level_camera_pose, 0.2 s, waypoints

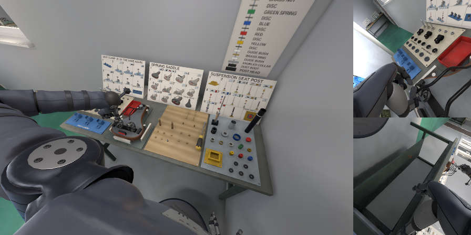R 233 746 -11, 52 30 80, -86 22 47, 96, tips 15 -12 123, 21 106 124, 4 106 125, -13 107 122, -28 104 102. L -364 526 460, 1 100 1, 87 0 -48, 4, tips 17 -33 107, 18 -61 108, 6 -43 74, -10 -40 66, -21 -39 60. Head 32 49. Camera 1449, 0 75 66, 100 0 0
R558687247552530580414522547096t500500500i500500500m500500500r500500500l500500500 L409631365501600501587500452004t500500500i500500500m500500500r500500500l500500500 E500500

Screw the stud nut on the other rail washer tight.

L410632365500600501600500498000t500495500i500505500m500499499
